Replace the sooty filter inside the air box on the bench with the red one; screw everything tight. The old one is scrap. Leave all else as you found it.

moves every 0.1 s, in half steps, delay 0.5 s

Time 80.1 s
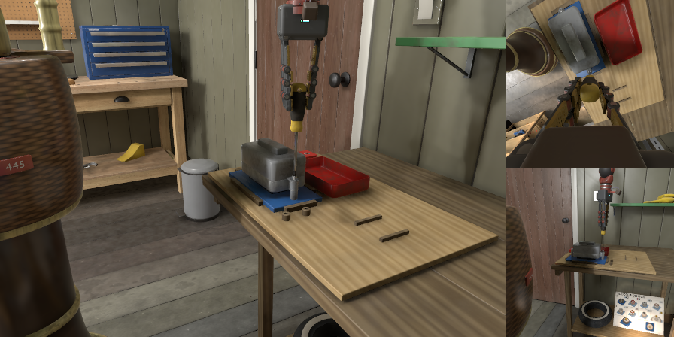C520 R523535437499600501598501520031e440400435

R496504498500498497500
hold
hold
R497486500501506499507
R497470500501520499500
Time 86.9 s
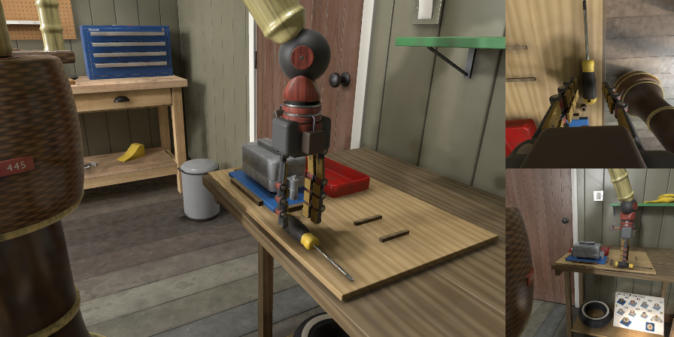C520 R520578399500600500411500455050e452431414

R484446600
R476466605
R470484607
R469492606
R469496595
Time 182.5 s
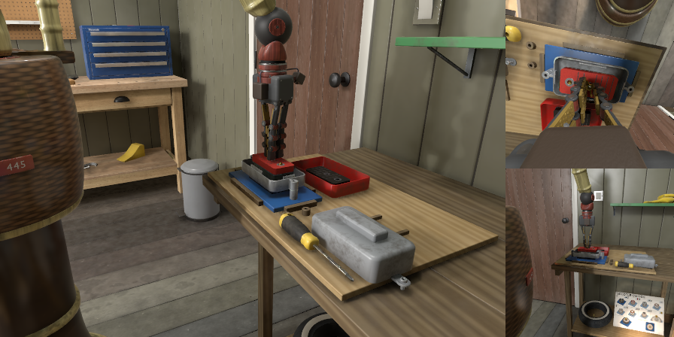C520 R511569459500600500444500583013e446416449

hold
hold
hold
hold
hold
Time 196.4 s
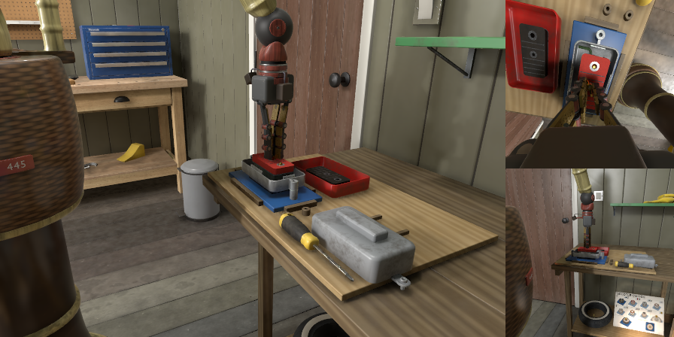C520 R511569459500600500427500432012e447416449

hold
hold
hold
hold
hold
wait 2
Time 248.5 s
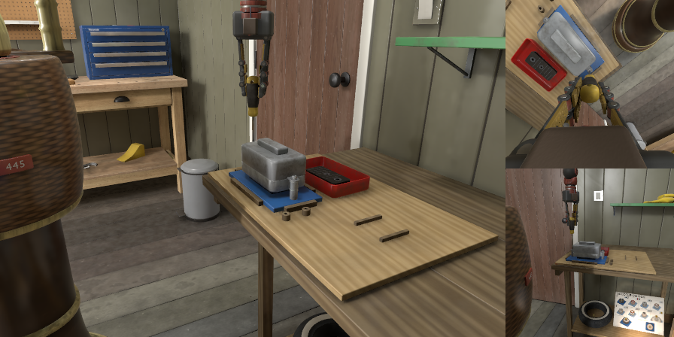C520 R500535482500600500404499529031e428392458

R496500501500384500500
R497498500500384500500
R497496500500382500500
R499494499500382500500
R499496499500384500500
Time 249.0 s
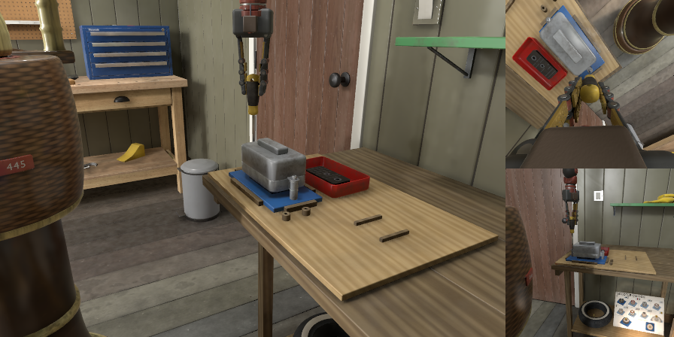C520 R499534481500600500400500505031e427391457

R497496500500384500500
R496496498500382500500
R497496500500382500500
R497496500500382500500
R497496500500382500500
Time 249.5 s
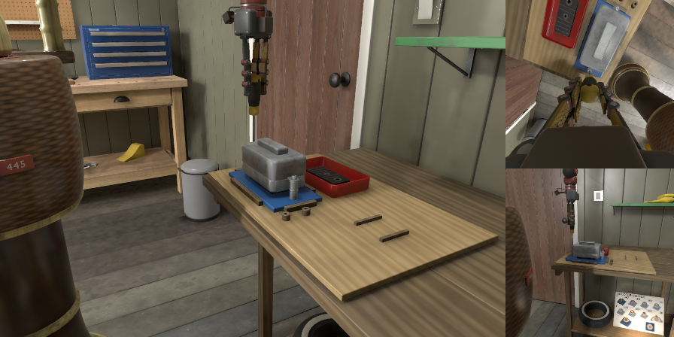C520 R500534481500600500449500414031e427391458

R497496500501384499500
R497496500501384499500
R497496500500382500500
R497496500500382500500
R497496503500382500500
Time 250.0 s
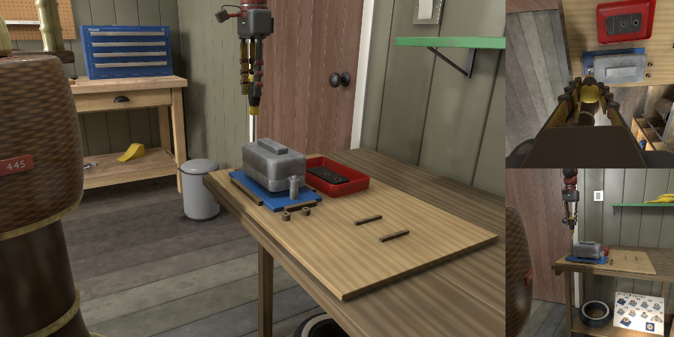C520 R500534481500600499553500415031e427392458

R496496501500382500500
R497496500501382499500
R497496500501384499500
R496496498500392500500
R494502500500430500500
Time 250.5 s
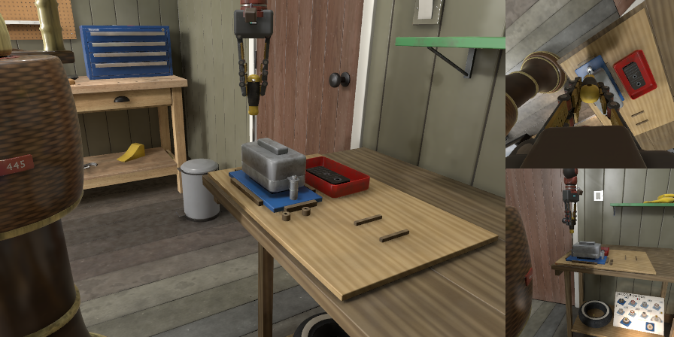C520 R500534481500600500600500508031e427392457

R496508501
hold
R497504500
hold
hold
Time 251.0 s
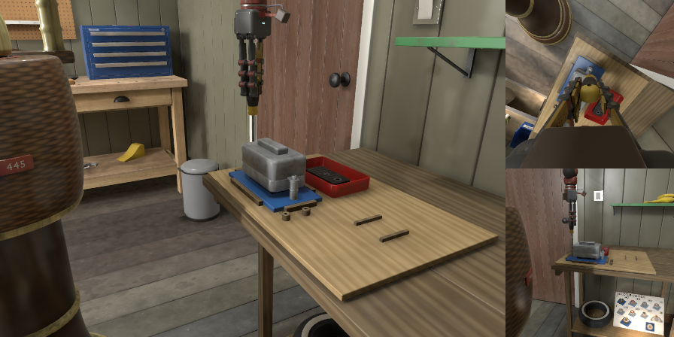C520 R500534481500600500545500589031e427392458

R496506498500548500500
R496508498499598499500
R496508498499618499500
R496508498499620499500
R496508498500620500500
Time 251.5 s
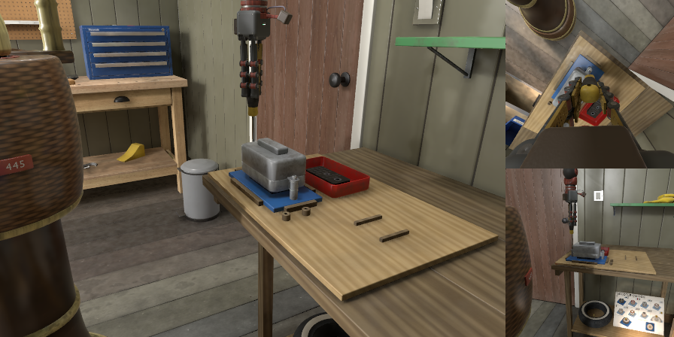C520 R500535482499600500540500591031e428392458

R496508498500620500500
R496508498499620499500
R496508498500620497500
R495508497500620497500
R495508497500620497500
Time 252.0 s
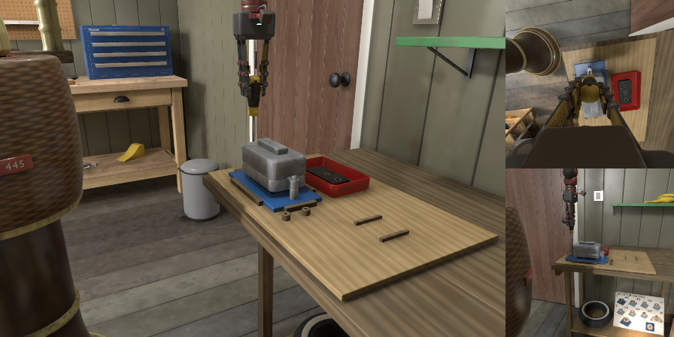C520 R500535482499600500596501526031e428393458

R496508498499620499500
R496508498499620499500
R496508498499620499500
R495508497499620499500
R495508497499620499500
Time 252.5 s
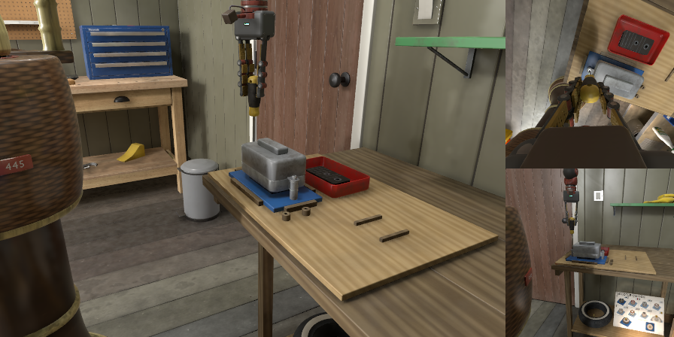C520 R500535481499600500568501427031e428393458

R493508498499616499500
R497496500500502500500
hold
hold
hold
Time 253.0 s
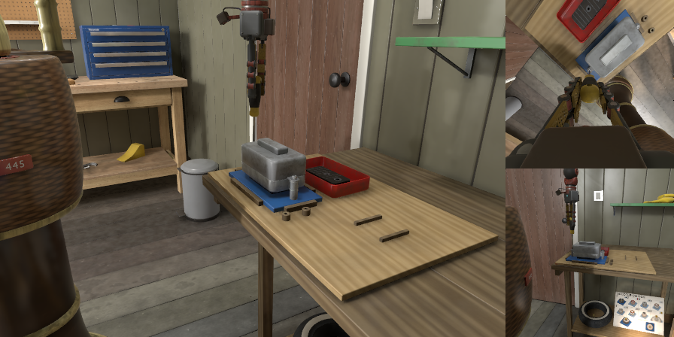C520 R500535481499600500467500406031e428393458

hold
hold
R493498498500508497500
R493502498500520497500
R493502498500526497500
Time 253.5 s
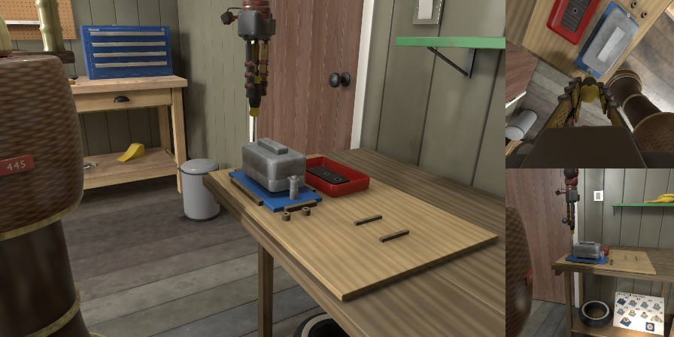C520 R500535481498600500456499410031e428393458

R496502498499528499500
R496502498500528500500
R497502500500528500500
R497496500500496500500
hold
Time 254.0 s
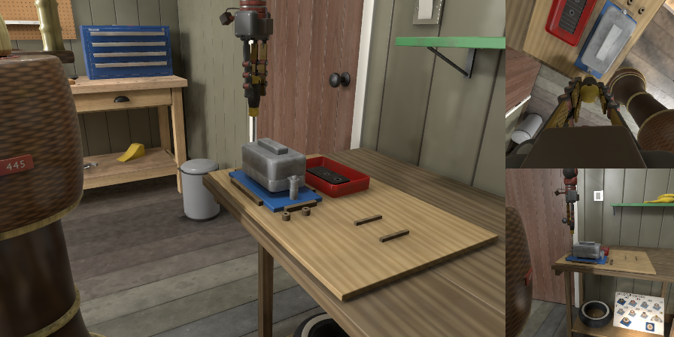C520 R499535481500600501448501415031e427392457

hold
hold
hold
R497478500499494499500
R497458500499480499500
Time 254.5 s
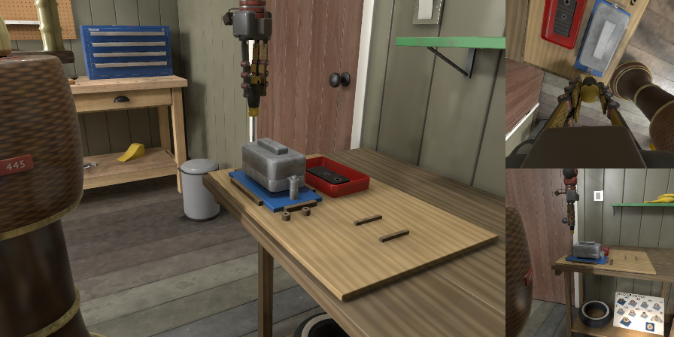C520 R499535481500600501440501420031e427392457

R499430499500446500500
R499416493499412501500
R509424474499394501500
R520448453500392500500
R531476435500394500500
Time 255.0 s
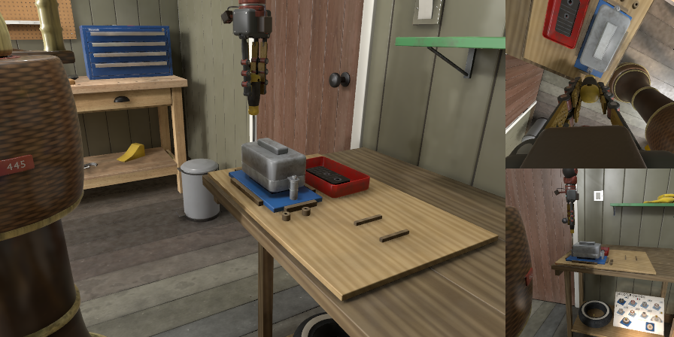C520 R499533481501600500443501418031e426391457

R541490423499394499500
R541496417499394499500
R539496417499396499500
R539494417499396499500
R536494417499394499500
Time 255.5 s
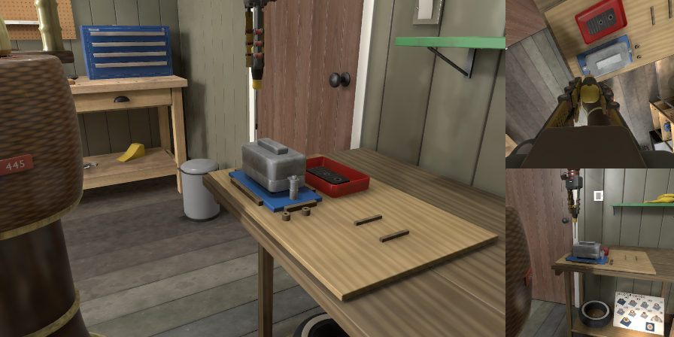C520 R502516474500600501524501403031e421383452

R539498420499394499500
R537506424499392499500
R529526442499394499500
R515550465500398497500
R502558487499414496500
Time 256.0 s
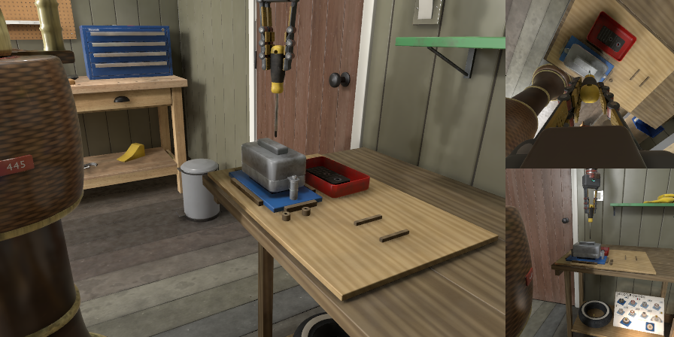C520 R514516452499600501594501465031e427386443

R497548500500436497500
R494528503499462499500
R496508501499484499500
hold
hold
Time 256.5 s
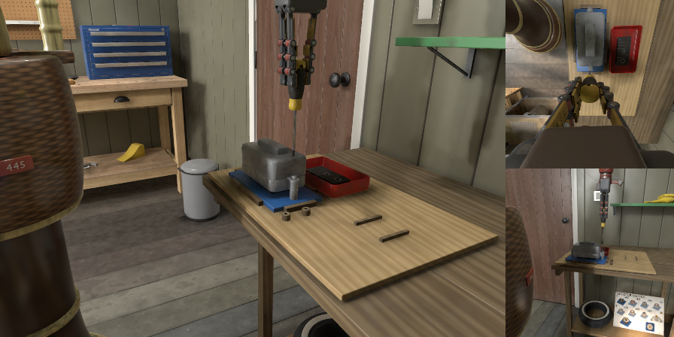C520 R522524436499600500582500557031e435393435

hold
hold
R499504499
R500510497
R500512497501500501500
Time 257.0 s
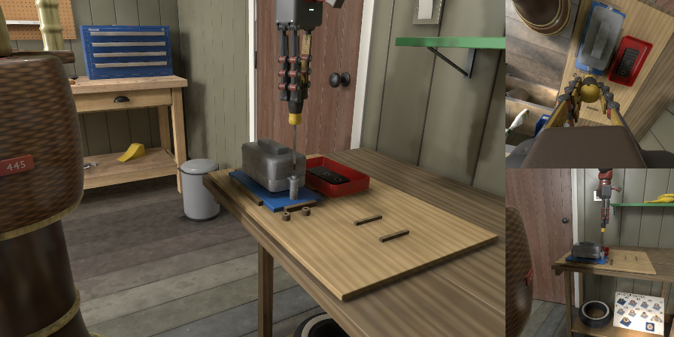C520 R522530436500600500566500575031e437396435

R499510499
R497510500
R494508500
R494504500
hold
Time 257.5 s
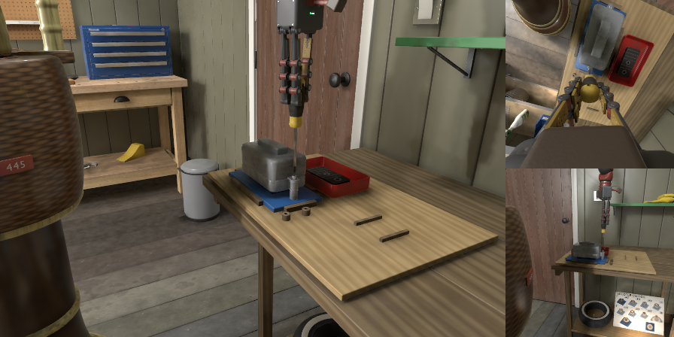C520 R523532436500600500567500575031e438397435

hold
R497504500500548500500
R497504500500598500500
R497504500500616500500
R496504498499618499500
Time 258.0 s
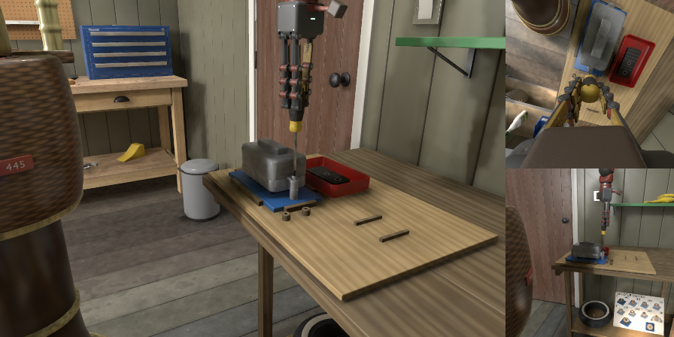C520 R523534436500600500567500575031e439399435

R494504500500620497500
R496504498500618497500
R496502498500618500500
R496502498500618500500
R496502498500618500500
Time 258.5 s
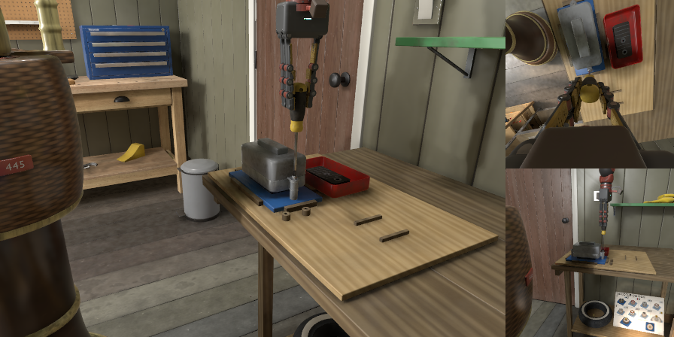C520 R523534436499600500598501517031e440399435

R496502498500618500500
R494502500499620499500
R494502500499620499500
R494502500499618499500
R496502498500618500500
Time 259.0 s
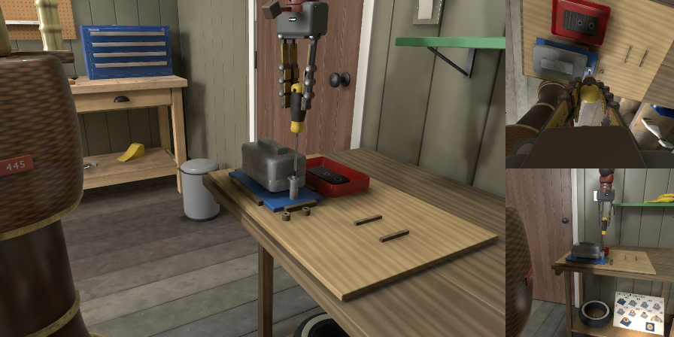C520 R523534436500600500561500421031e440399435

R496502498500618500500
R494502500499618499500
R494502500499618499500
R494502500499618499500
R496502501500618500500
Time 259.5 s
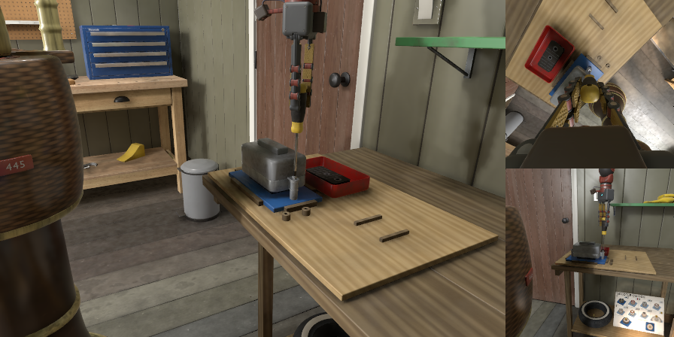C520 R523534436500600500457500410031e440399435

R496502501500618500500
R496502501500618500500
R496500501499610499500
R496492501499570499500
R494484500500518500500
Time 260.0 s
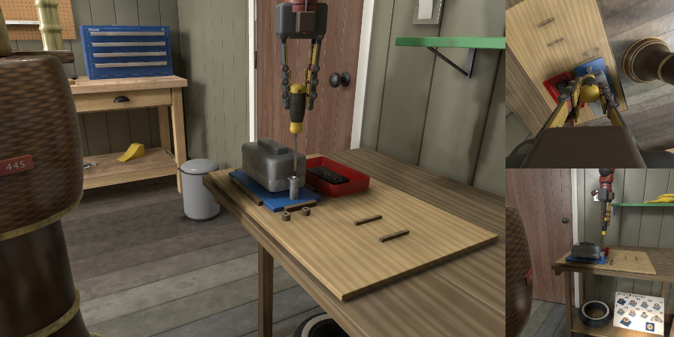C520 R522534436500600500400500496031e440399435

R496484498500456500500
R496492498501408499500
R496498498501388499500
R496498498499384499500
R497496500499384499500
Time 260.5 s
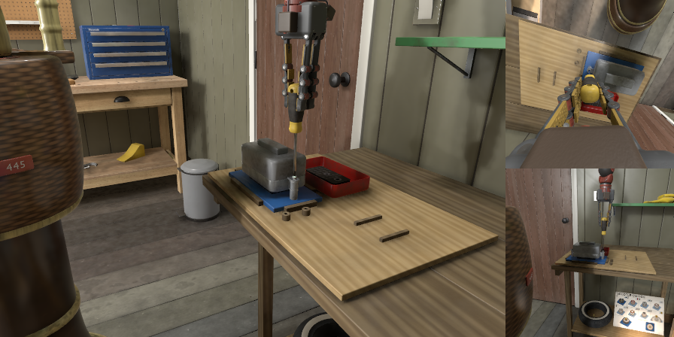C520 R522534436500600500431500572031e439399435

R497496500500384500500
R499496499500382500500
R499496499500382500500
R497496500500382500500
R497496500501384499500
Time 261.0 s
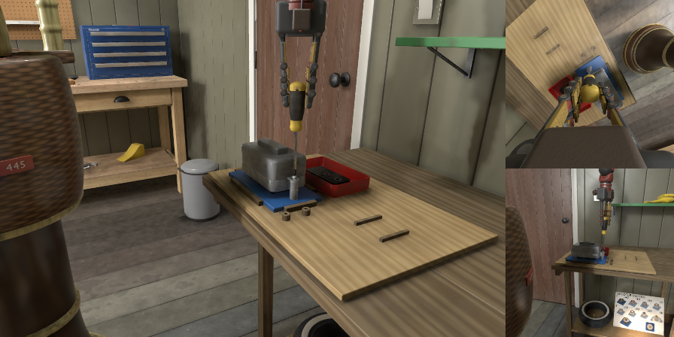C520 R522533436500600500400500493031e439398435

R497496500500384497500
R497494500499382499500
R497494500499382499500
R497496500500382500500
R497496500500382500500
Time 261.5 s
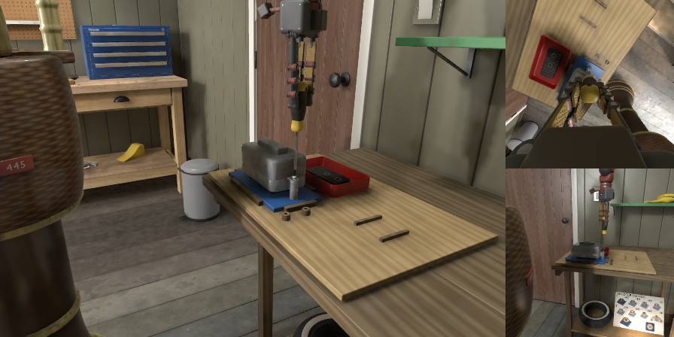C520 R523533436500600500460500408031e439398435

R497496500500382500500
R497496500499384499500
R496496501500384497500
R497494503501382499500
R496494501500382500500
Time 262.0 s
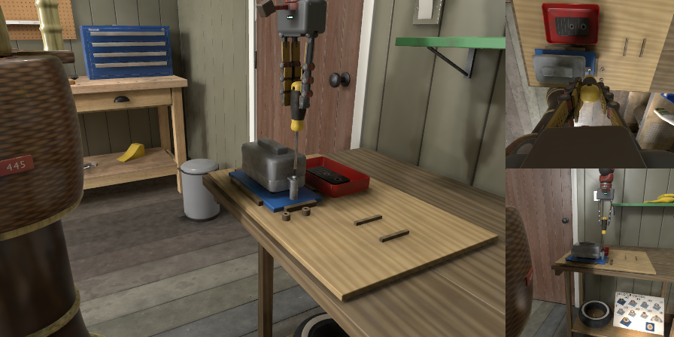C520 R523533436500600500563500422031e439398435

R497496500500382500500
R496498501499390499500
R497502500499432499500
R496508501500476500500
hold
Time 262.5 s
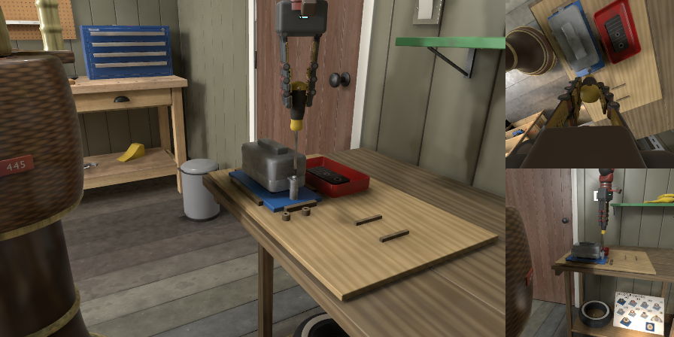C520 R523533436500600500598500520031e439398435

hold
R496502498501500499500
hold
hold
R496502501500550500500
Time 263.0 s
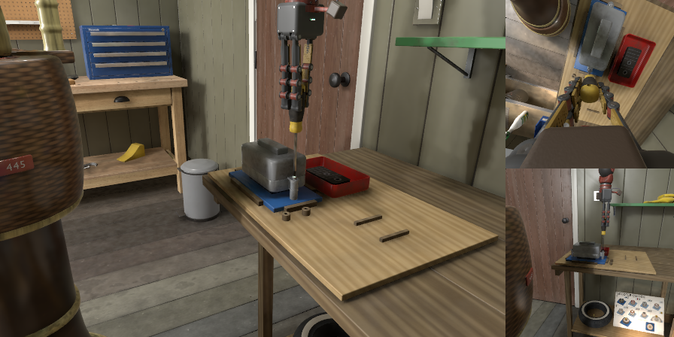C520 R523534436500600500567500574031e439399435

R497504500500598500500
R497504500500616500500
R497504500500618500500
R496504498500620500500
R496504498501620499500
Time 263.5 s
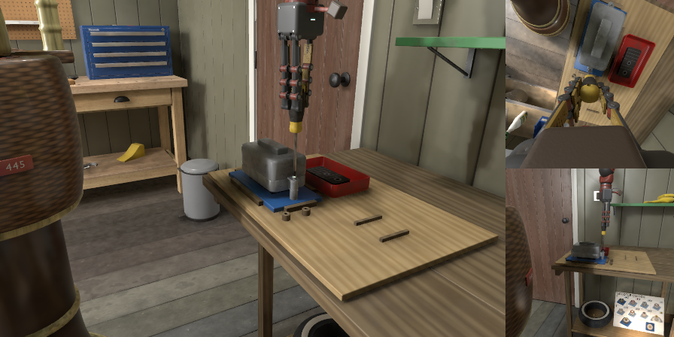C520 R523534436500600500569500572031e440399435

R496504498501620499500
R494504500499620499500
R494504500499620499500
R494504500500620500500
R496504498501620499500
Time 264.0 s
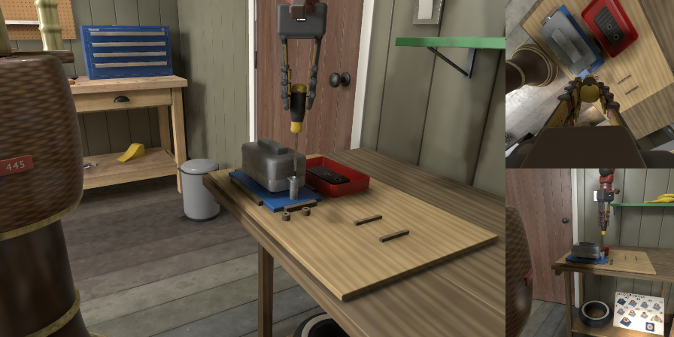C520 R523534436499600500597501474031e440399435

R496504498501620499500
R494504500499620499500
R494504500499620499500
R494504500499620499500
R494504500500620500500
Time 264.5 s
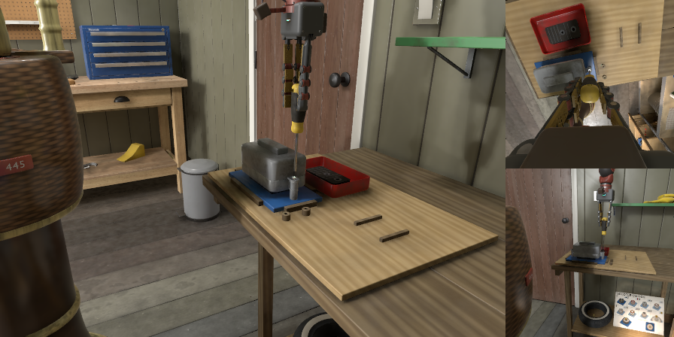C520 R523534436499600500521500402031e440399435

R494504500500620500500
R494504500500620500500
R494504500499620499500
R496504501499620499500
R496504501500620500500
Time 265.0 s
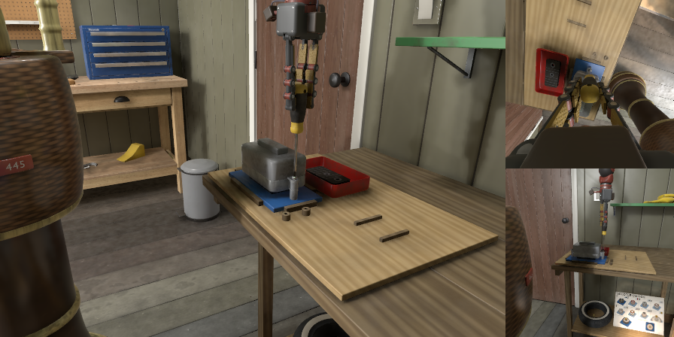C520 R522534436500600500423500436031e440399435

R496502501500610500500
R494494500500570500500
R494486500499520499500
R494486500499458499500
R494490500500408500500
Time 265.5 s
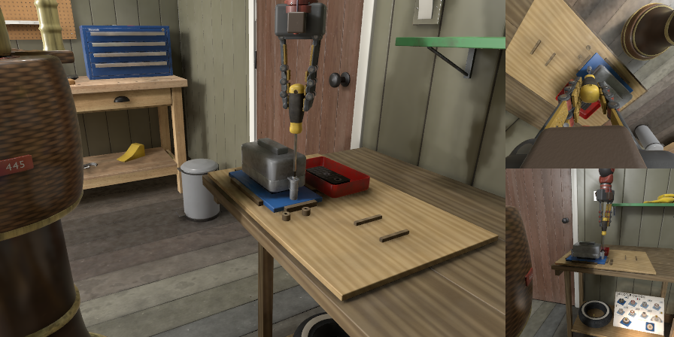C520 R522534436500600500408500539031e440399435

R496496498500388500500
R499498499501384499500
R499498499500382500500
R496496498500382500500
R497496500500384500500
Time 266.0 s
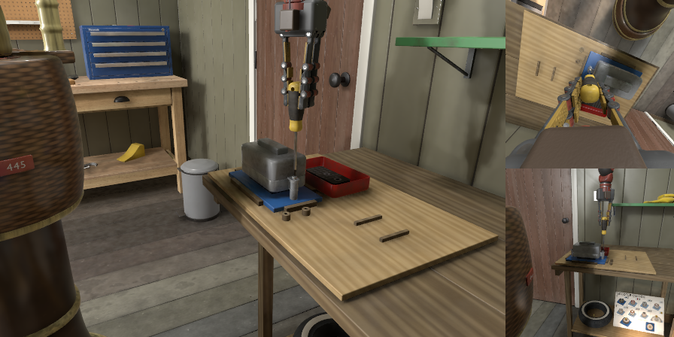C520 R522533436500600500416500555031e439398435

R497496500500384500500
R497496500500382500500
R497494500501382499500
R497496500500382497500
R497496497499382499500
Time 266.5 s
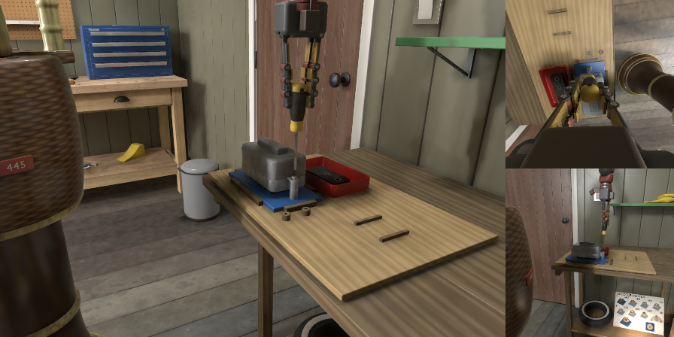C520 R522533436500600500412500452031e439398435

R497496500499382499500
R499494501500384500500
R497496500500384500500
R497496500500382500500
R497496500501382499500
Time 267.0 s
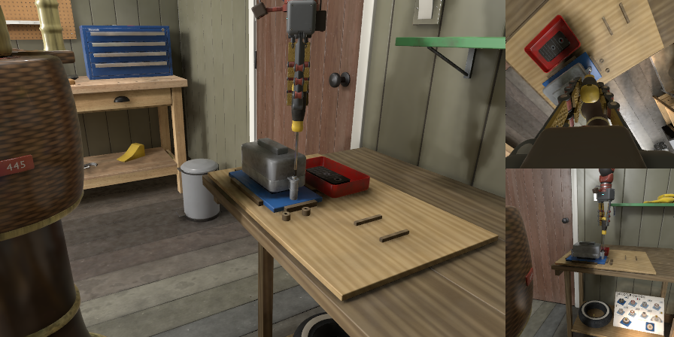C520 R522534436500600500503500400031e439398435

R497494503500382497500
R496496501499384499500
R496496501499384499500
R496496501500382500500
R497496500500390500500
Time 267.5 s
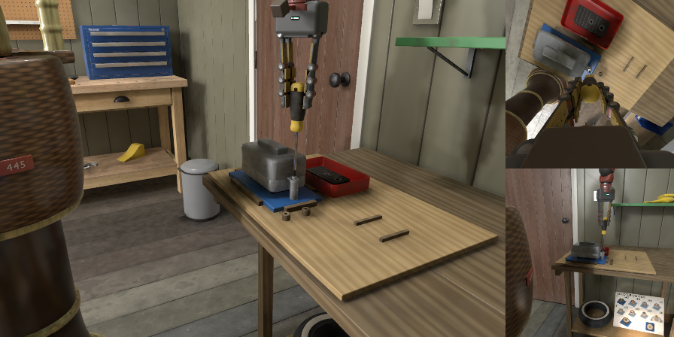C520 R523533436500600500590500456031e439398435

R497502500500430500500
R497508500
R496506501
R496504501501500499500
hold
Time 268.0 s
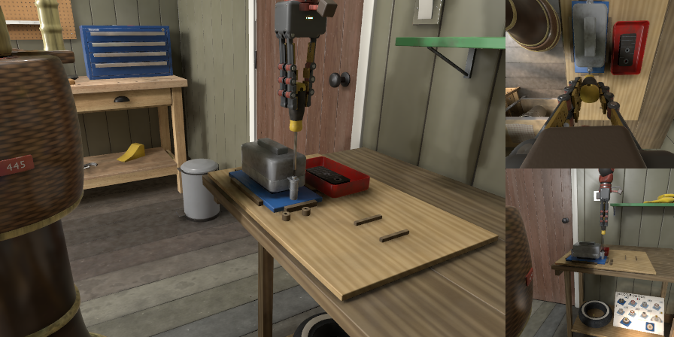C520 R523533436500600500581500559031e439398435

hold
R497504500500550500500
R497504500500598500500
R496504498501618499500
R496504498501620499500
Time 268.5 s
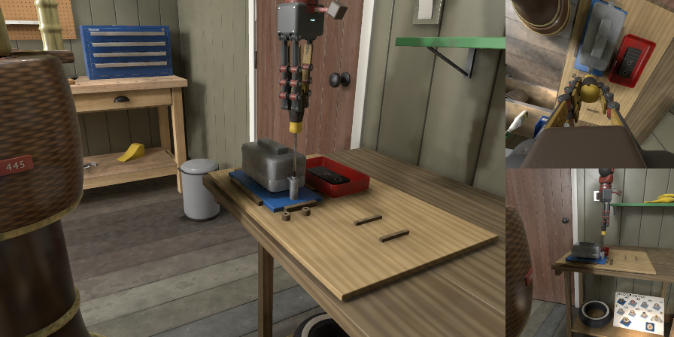C520 R523534436500600500567500575031e440399435

R496504498501620499500
R496504498500620500500
R494504500499620499500
R494504500499620499500
R496504498501620499500
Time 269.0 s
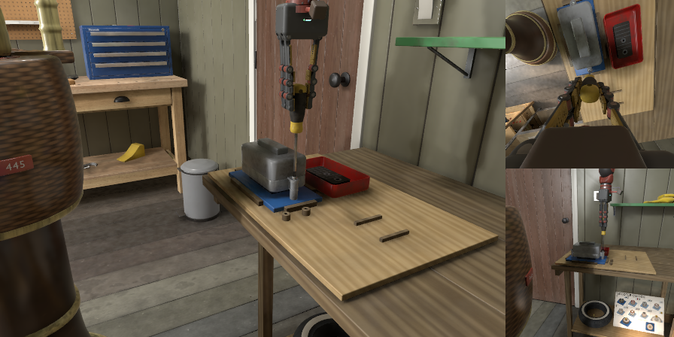C520 R523534436500600500599500517031e440399435

R496504498501620499500
R496504498500620500500
R494504500499618499500
R494504500499620499500
R494504500499620499500
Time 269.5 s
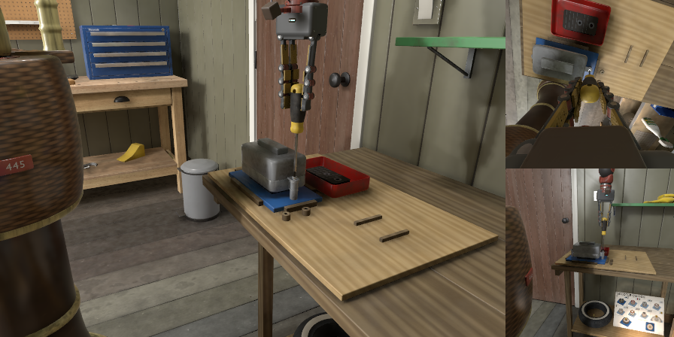C520 R523534436500600500560500420031e440399435

R494504500500620500500
R494504500500620500500
R494504500500620500500
R494504500499620499500
R494504500499620499500
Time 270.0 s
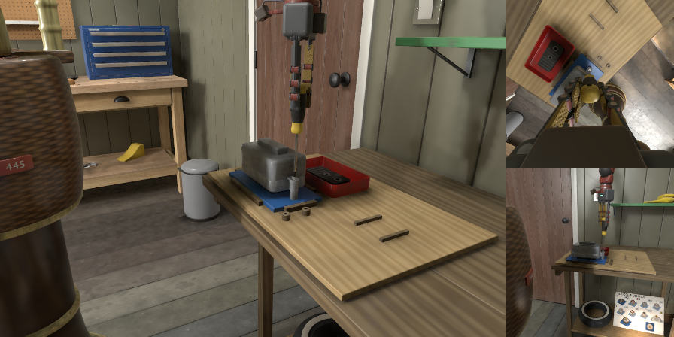C520 R523534436500600500457500410031e440399435

R494504500500620500500
R496504501500620500500
R496502501500612500500
R494494500500570500500
R494486500500518500500
